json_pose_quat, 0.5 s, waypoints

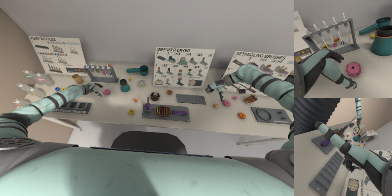R 457 -379 142, 0 0 -100, 3 100 0, 0, tips 104 16 35, 16 28 63, 4 29 62. L 483 395 54, 9 -43 -90, -97 -23 1, 73, tips 12 3 104, 18 -82 105, 3 -82 106. Base. Camera 75 5 695, 50 3 -87, 7 -100 0
{"right": {"position": [0.457, -0.379, 0.142], "rotation": [0.000, -0.013, -1.000, 0.001], "gripper": 0.000, "thumb": [0.104, 0.016, 0.035], "index": [0.016, 0.028, 0.063], "middle": [0.004, 0.029, 0.062]}, "left": {"position": [0.483, 0.395, 0.054], "rotation": [0.142, 0.766, -0.603, 0.174], "gripper": 0.073, "thumb": [0.012, 0.003, 0.104], "index": [0.018, -0.082, 0.105], "middle": [0.003, -0.082, 0.106]}, "base": [0.000, 0.000, 0.000]}

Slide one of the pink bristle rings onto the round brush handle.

{"right": {"rotation": [0.000, -0.013, -1.000, 0.000], "gripper": 0.001}, "left": {"position": [0.486, 0.402, 0.052], "rotation": [0.139, 0.767, -0.602, 0.173], "gripper": 0.072}}
